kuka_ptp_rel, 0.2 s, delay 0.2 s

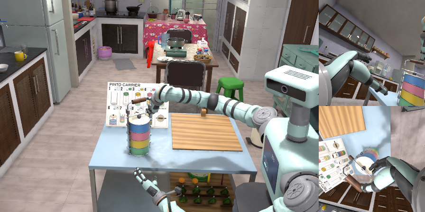R joints 66 64 -38 88 83 -125 -62, 596 -458 344, 62 -77 -17, -11 13 -99, 44, tips 13 11 105, 20 67 105, 5 68 105. L joints 46 4 -55 54 44 41 33, 560 -143 148, 30 -95 0, -79 -25 -56, 81, tips 13 10 103, 18 -89 104, 3 -90 105. Torso joints 280. Base. Camera 422 894 988, 8 -90 -43, -99 -10 3

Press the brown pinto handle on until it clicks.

END
